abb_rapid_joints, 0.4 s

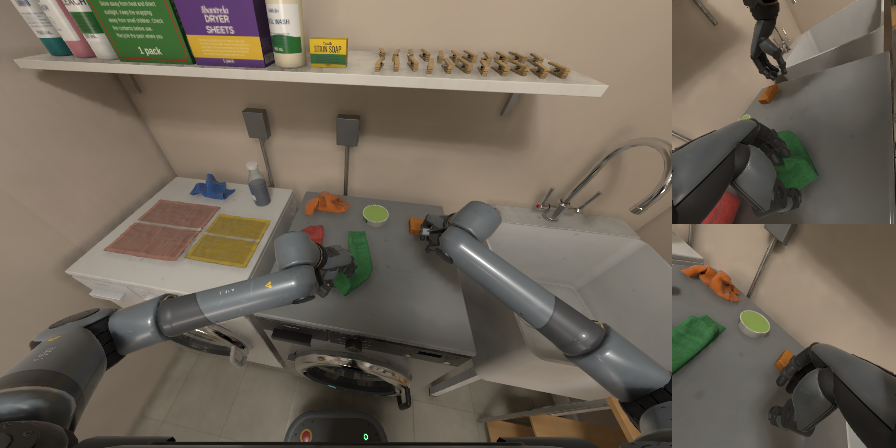R joints 12 55 -25 119 28 -71 49, 559 -273 958, 0 1 -100, 100 -8 0, 28, tips 17 24 124, 26 69 125, 6 69 125, -15 69 121. L joints 33 45 -61 124 32 -60 30, 460 -8 923, 0 -1 -100, -65 76 -1, 43, tips 17 -17 123, 26 -77 125, 6 -77 125, -15 -77 121. Torso joints 720. Base. Head 0 46. Camera 131 0 1477, 70 0 -72, 0 -100 0
T_ROB_R: MoveAbsJ [11.8,55.0,-25.3,119.2,28.1,-71.2,49.2], vmax, fine, tool0;
T_ROB_R: g_MoveTo 28.4;
T_ROB_R: Set_thumb [17.1,24.1,123.5];
T_ROB_R: Set_index [25.5,68.8,124.8];
T_ROB_R: Set_middle [5.6,69.3,124.6];
T_ROB_R: Set_ring [-14.6,69.2,120.7];
T_ROB_L: MoveAbsJ [33.3,45.1,-61.1,123.9,32.5,-60.3,30.3], vmax, fine, tool0;
T_ROB_L: g_MoveTo 43.1;
T_ROB_L: Set_thumb [16.5,-17.1,123.3];
T_ROB_L: Set_index [26.2,-76.6,124.8];
T_ROB_L: Set_middle [5.6,-76.8,124.7];
T_ROB_L: Set_ring [-15.3,-77.2,121.0];
Set_torso [720.4];
Set_base [0.0,0.0,0.0];
Set_head [0.1,45.8];

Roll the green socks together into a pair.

T_ROB_R: MoveAbsJ [11.8,54.9,-25.4,119.1,27.9,-71.0,49.2], vmax, fine, tool0;
T_ROB_R: g_MoveTo 28.3;
T_ROB_R: Set_thumb [17.2,24.2,123.5];
T_ROB_R: Set_index [25.4,68.7,124.8];
T_ROB_R: Set_middle [5.6,68.8,124.8];
T_ROB_R: Set_ring [-15.1,69.6,121.4];
T_ROB_L: MoveAbsJ [26.2,48.4,-61.4,125.5,24.4,-51.0,30.8], vmax, fine, tool0;
T_ROB_L: Set_thumb [16.6,-17.0,123.3];
T_ROB_L: Set_index [26.7,-76.7,124.8];
T_ROB_L: Set_middle [5.6,-76.9,124.6];
T_ROB_L: Set_ring [-15.7,-76.6,120.9];
Set_torso [721.8];
